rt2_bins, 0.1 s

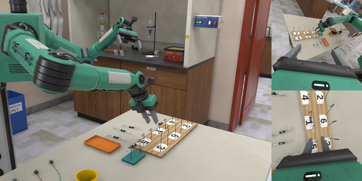R 592 -384 101, 43 9 -90, 64 -73 24, 30. L 599 53 361, -4 -87 -50, -96 -11 26, 110. Camera 253 -1374 560, 25 92 -30, 97 -25 1

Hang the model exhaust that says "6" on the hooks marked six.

0 114 115 128 126 128 127 185 128 128 128 128 128 128 0
